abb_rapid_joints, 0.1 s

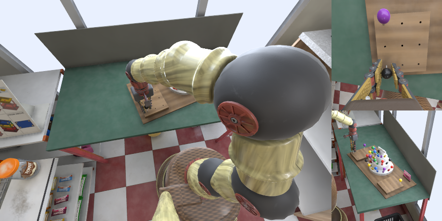R joints -34 -8 32 104 0 50 15, 409 251 75, 1 0 -100, 31 -95 0, 24. Torso joints 25. Camera 38 186 717, 47 -5 -88, -11 -99 0
MoveAbsJ [-33.5,-7.7,32.5,104.4,-0.1,50.1,15.4], vmax, fine, tool0;
g_MoveTo 24.0;
Set_torso [25.0];

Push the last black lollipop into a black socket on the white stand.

g_MoveTo 12.8;
